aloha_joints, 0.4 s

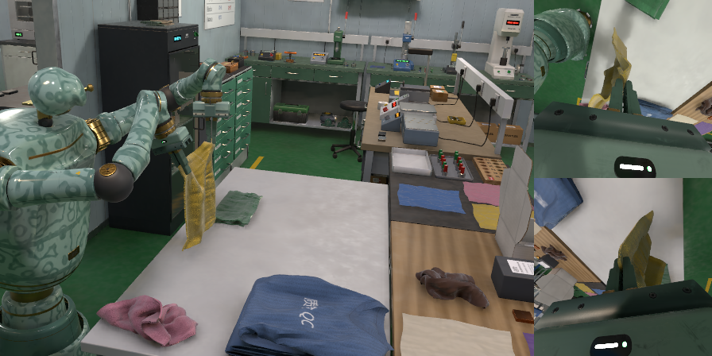R joints 105 -5 -63 93 123 -140 63, 467 103 1103, 40 17 -90, -91 21 -36, 3. L joints 130 55 -87 95 164 -136 18, 484 293 1144, 5 -12 -99, 98 19 3, 4. Torso joints 249. Base. Camera 974 -1239 1599, -18 92 -34, 98 21 5
[2.271, 0.961, -1.520, 1.661, 2.862, -2.378, 0.309, 0.04, 1.835, -0.086, -1.091, 1.620, 2.143, -2.441, 1.108, 0.03, 0.249, 0.000, 0.000, 0.000]

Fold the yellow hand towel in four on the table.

[2.305, 0.981, -1.618, 1.777, 2.866, -2.388, 0.222, 0.01, 2.000, -0.064, -1.216, 1.536, 2.383, -2.414, 0.942, 0.00, 0.249, 0.000, 0.000, 0.000]
